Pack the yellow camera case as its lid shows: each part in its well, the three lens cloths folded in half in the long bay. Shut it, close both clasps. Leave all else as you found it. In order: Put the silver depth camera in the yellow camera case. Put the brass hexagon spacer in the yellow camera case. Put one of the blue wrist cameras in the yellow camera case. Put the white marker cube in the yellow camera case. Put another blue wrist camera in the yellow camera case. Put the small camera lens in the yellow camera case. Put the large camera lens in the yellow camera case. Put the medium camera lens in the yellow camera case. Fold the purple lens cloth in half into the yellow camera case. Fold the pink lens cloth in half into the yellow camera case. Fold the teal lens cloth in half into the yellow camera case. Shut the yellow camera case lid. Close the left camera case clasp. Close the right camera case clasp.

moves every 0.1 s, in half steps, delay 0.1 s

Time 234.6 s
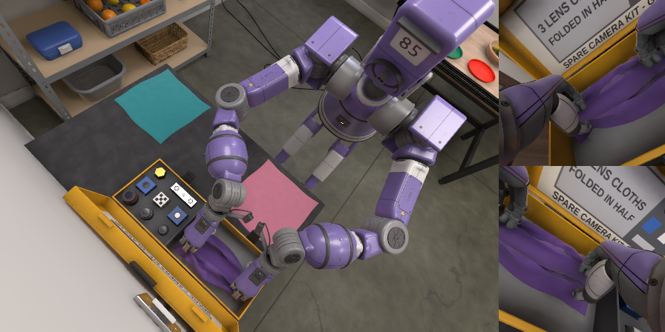C563 R506706283499600499434498425034t515523624i521571625m504572625r487567622e522659379 L538702255499600499566501576030t515476624i521433625m504430625r487434622e630657282

R502500510500498500500t500490500i500510500m500509500r501511500 L514462508t500503500m500497500
R500504512r500511500 L516462510498500502500r500497500
R500508510i500505500r500507500 L516462508
R502510504 L514464508498500502500
R502508500 L512474506e512484492
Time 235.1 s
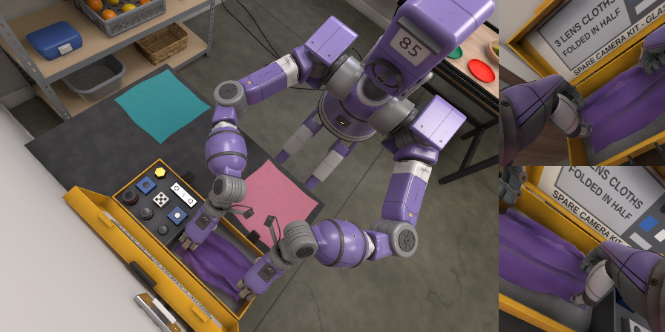C563 R506706286499600499435498424052t515514624i521581625m504580625r487580622e521660381 L542692257497600497565504576040t515480624i521426625m504426625r487425622e635655279

R500508500 L510482504498500500500
L506490502
hold
hold
hold
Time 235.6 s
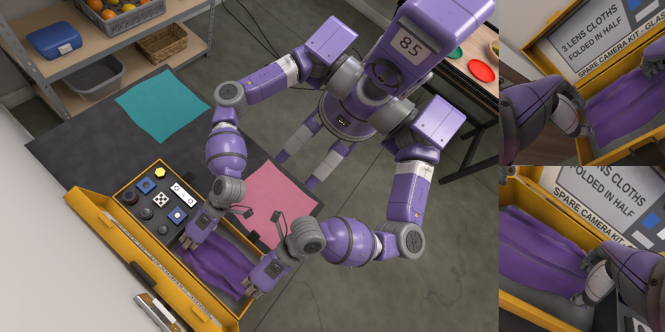C563 R506708286499600499435498424053t515513624i521581625m504580625r487581622e521660381 L543688258497600496565505575040t515480624i521426625m504426625r487425622e636653278

hold
R500504500
R500506500
R500508500
R500510500
hold
Rm500501501
hold
Rt501500501
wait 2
R500508502 L496506500t500495500i500504500m500505500r500505500
R500504502m500501500 L496512502
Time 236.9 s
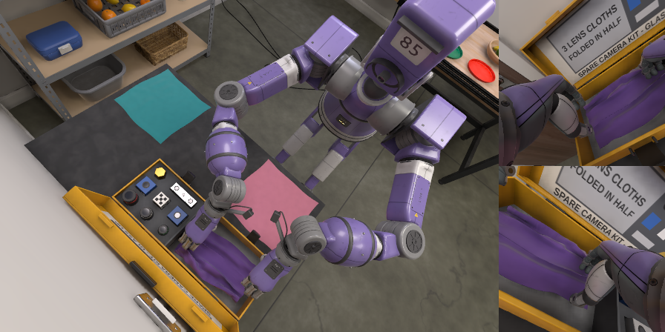C563 R506708286499600499435498424053t515513625i521581625m504581626r487581622e521660381 L543688258497600496565505575038t515480624i521427625m504427625r487426622e636653279

R500498500 L494520504502500500500t500499500i500500501m500499500
R500494500t501502500i500497500m500497500r500497500 L492526506504500498500t500492499i500504500m500501500
R500488500t500504500i500495500m500495500r500495500 L492530506t500499500i500502500
R500484502i500495500m500495500r500495500 L492532506502500498500t500495499i500504499
R504488502t499505500i500495500m500495500r500495500 L494532506502500498500t500503500i501500500
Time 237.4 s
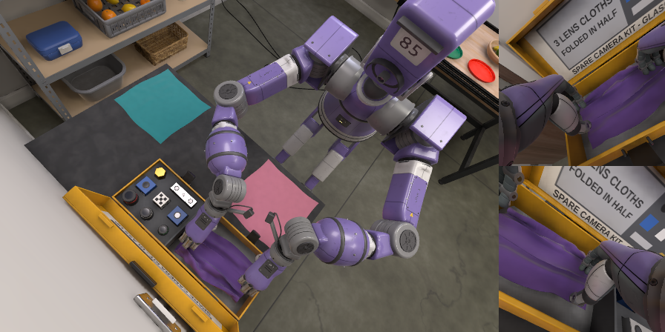C563 R506705286499600499435498424046t515516625i521577625m504577626r487577622e521659381 L541695260498600498565502576028t515473624i521431625m504430625r487430622e634656280

R506496504t500505500i500496500m500496500r500496500 L496532506i500499500
R506504504t500505499m500498500 L500534504
R504510502502502498500t501517496i500490498m500494498 L502532502
R502514502t500501500i500499500m500499500 L502530502
R500514500500500500500 L502530502
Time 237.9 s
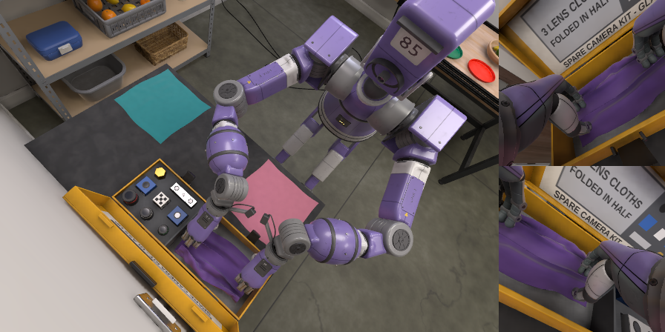C563 R508706287500600499434499425026t516529623i521568625m504570624r487573622e521660381 L541704260499600499565502576031t515476624i521430625m504430625r487430622e634660281

R500512500 L500522502
R500508500 L500514502
L500508502
Rt500498500 L500504500
Ri500501500
